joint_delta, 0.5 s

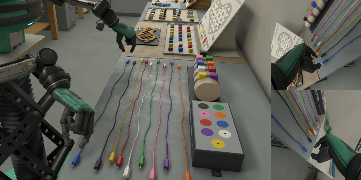R joints -8 60 -26 138 -7 -92 42, 338 -323 63, -3 -58 -82, 100 -5 -1, 11, tips 15 28 124, 15 65 126, 6 44 74, -10 40 66, -21 39 60. L joints -24 61 2 137 17 -71 38, 364 326 68, 1 28 -96, -100 3 0, 11, tips 15 -28 124, 15 -65 126, 6 -44 74, -10 -40 66, -21 -39 60. Torso joints 310. Base. Camera 555 -814 508, -12 86 -49, 99 14 1

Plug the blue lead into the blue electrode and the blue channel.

R490496490487483515510501t500500500i500501500m500500499r500500499l500500500 L482490498491483525503501t500501500i500499500m500500500r500500499l500500500 B500500500
